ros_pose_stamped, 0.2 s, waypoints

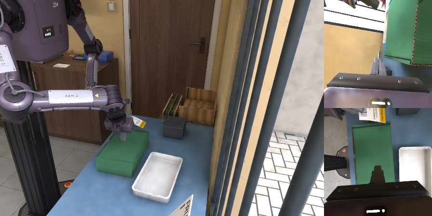R 443 -59 153, 0 37 -93, 100 0 0, 0. L 401 135 136, 92 -35 -17, -18 0 -98, 0. Base. Camera 788 -898 767, -18 87 -46, 97 23 4
right_pose: {position: {x: 0.4433, y: -0.0589, z: 0.1525}, orientation: {x: -0.696, y: -0.693, z: -0.133, w: 0.132}}
right_gripper: {position: 0.0000}
left_pose: {position: {x: 0.4015, y: 0.1348, z: 0.1356}, orientation: {x: -0.454, y: 0.617, z: -0.541, w: 0.347}}
left_gripper: {position: 0.0002}
base: {forward: 0.0000, left: 0.0000, turn_left: 0.000}

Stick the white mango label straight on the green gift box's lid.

right_pose: {position: {x: 0.4429, y: -0.0590, z: 0.1525}, orientation: {x: -0.696, y: -0.694, z: -0.133, w: 0.132}}
left_pose: {position: {x: 0.3878, y: 0.0847, z: 0.1329}, orientation: {x: -0.452, y: 0.615, z: -0.544, w: 0.348}}
left_gripper: {position: 0.0000}
base: {forward: 0.0001, left: 0.0001, turn_left: 0.000}
